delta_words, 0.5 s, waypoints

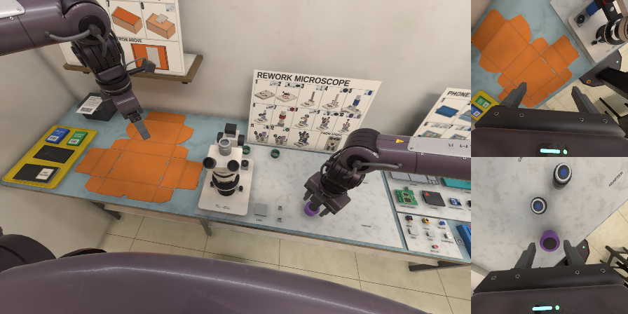R 256 604 232, 0 100 -1, 59 0 -81, 56. L -278 407 399, 0 100 0, 57 0 -82, 92. Base. Camera 671, 0 82 57, 100 0 0

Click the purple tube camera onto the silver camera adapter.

R down 30 near 1 tipaway 0 L right 0 B500500500
